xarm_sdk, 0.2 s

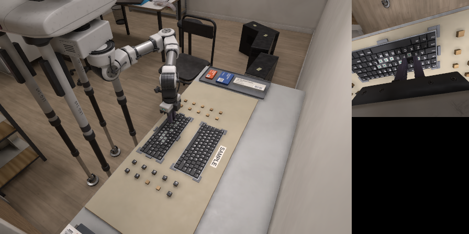R 560 4 58, 0 0 -100, 11 99 0, 17. Base. Camera 921 -640 807, -33 62 -71, 91 42 -5
arm.set_servo_cartesian([560.2, 4.4, 57.8, 179.8, 0.2, 173.8])
arm.set_gripper_position(128)
base.move(0.0, 0.0, 0.0)

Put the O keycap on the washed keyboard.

arm.set_servo_cartesian([562.8, -53.8, 55.2, 180.1, 0.3, 173.7])
arm.set_gripper_position(116)
